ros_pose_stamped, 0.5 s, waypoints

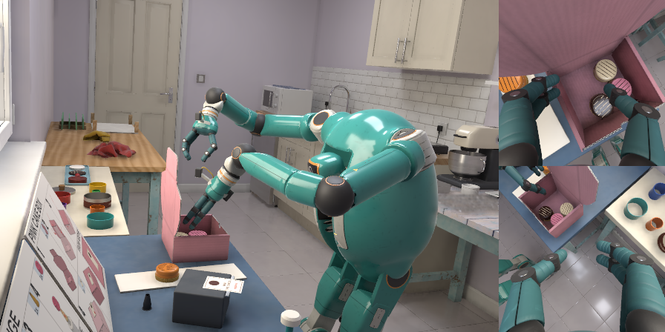R 500 -271 238, 35 42 -84, 77 -64 0, 44, tips 0 -31 146, 12 30 147, -12 30 147. L 566 18 117, 48 -28 -83, -48 -88 2, 66, tips 0 42 146, 12 -41 147, -12 -41 147. Base. Camera 894 1283 560, -35 -91 -21, -94 34 9
right_pose: {position: {x: 0.4996, y: -0.2713, z: 0.2376}, orientation: {x: -0.868, y: -0.407, z: -0.258, w: 0.122}}
right_gripper: {position: 0.0435}
right_thumb: {thumb_x: 0.0000, thumb_y: -0.0311, thumb_z: 0.1457}
right_index: {index_x: 0.0115, index_y: 0.0296, index_z: 0.1465}
right_middle: {middle_x: -0.0115, middle_y: 0.0296, middle_z: 0.1465}
left_pose: {position: {x: 0.5661, y: 0.0179, z: 0.1174}, orientation: {x: 0.928, y: -0.237, z: 0.277, w: 0.080}}
left_gripper: {position: 0.0660}
left_thumb: {thumb_x: 0.0000, thumb_y: 0.0421, thumb_z: 0.1458}
left_index: {index_x: 0.0115, index_y: -0.0407, index_z: 0.1466}
left_middle: {middle_x: -0.0115, middle_y: -0.0414, middle_z: 0.1469}
base: {forward: 0.0000, left: 0.0000, turn_left: 0.000}

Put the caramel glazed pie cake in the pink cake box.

right_pose: {position: {x: 0.4996, y: -0.2715, z: 0.2380}, orientation: {x: -0.868, y: -0.407, z: -0.258, w: 0.122}}
right_gripper: {position: 0.0437}
right_thumb: {thumb_x: 0.0000, thumb_y: -0.0314, thumb_z: 0.1458}
right_index: {index_x: 0.0115, index_y: 0.0295, index_z: 0.1468}
right_middle: {middle_x: -0.0115, middle_y: 0.0295, middle_z: 0.1468}
left_pose: {position: {x: 0.6014, y: 0.1244, z: 0.1163}, orientation: {x: 0.930, y: -0.291, z: 0.213, w: 0.066}}
left_gripper: {position: 0.0661}
left_thumb: {thumb_x: 0.0000, thumb_y: 0.0423, thumb_z: 0.1458}
left_index: {index_x: 0.0115, index_y: -0.0418, index_z: 0.1466}
left_middle: {middle_x: -0.0115, middle_y: -0.0413, middle_z: 0.1470}
base: {forward: 0.0000, left: -0.0002, turn_left: 0.000}
